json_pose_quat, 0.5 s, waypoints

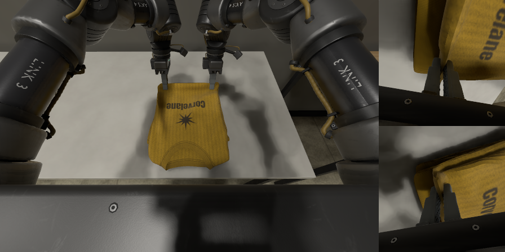R 587 -97 97, -31 0 -95, -95 0 31, 8. L 585 103 96, -32 0 -95, -95 0 32, 7. Base. Head 0 60. Camera 117 0 562, 50 0 -87, 0 -100 0
{"right": {"position": [0.587, -0.097, 0.097], "rotation": [0.112, 0.700, -0.697, -0.113], "gripper": 0.008}, "left": {"position": [0.585, 0.103, 0.096], "rotation": [0.113, 0.699, -0.696, -0.114], "gripper": 0.007}, "base": [0.000, 0.000, 0.000], "head": [-0.001, 1.050]}

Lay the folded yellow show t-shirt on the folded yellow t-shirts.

{"right": {"position": [0.604, -0.098, 0.093], "rotation": [0.101, 0.702, -0.698, -0.101], "gripper": 0.004}, "left": {"position": [0.603, 0.103, 0.092], "rotation": [0.100, 0.699, -0.701, -0.101], "gripper": 0.004}}
